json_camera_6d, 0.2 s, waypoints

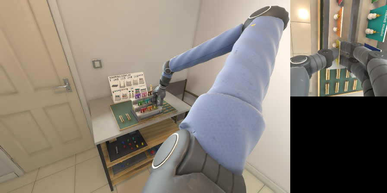R 95 67 966, -21 76 61, -45 -63 63, 0, tips 0 -9 175, 15 9 177, -15 8 177. Base. Head -62 28. Camera 654, 0 -88 -48
{"arm": {"position": [0.095, 0.067, 0.966], "rotation": [-0.866, 0.145, -0.478, -0.452, -0.634, 0.628], "gripper": 0.000, "thumb": [0.000, -0.009, 0.175], "index": [0.015, 0.009, 0.177], "middle": [-0.015, 0.008, 0.177]}, "base": [0.000, 0.000, 0.000], "head": [-1.083, 0.495]}

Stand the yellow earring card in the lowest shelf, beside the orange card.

{"arm": {"position": [0.100, 0.068, 0.972], "rotation": [-0.854, 0.099, -0.510, -0.440, -0.659, 0.609], "gripper": 0.000, "thumb": [0.000, 0.015, 0.161], "index": [0.015, -0.012, 0.167], "middle": [-0.015, -0.011, 0.167]}, "base": [0.000, 0.000, 0.000], "head": [-1.082, 0.495]}
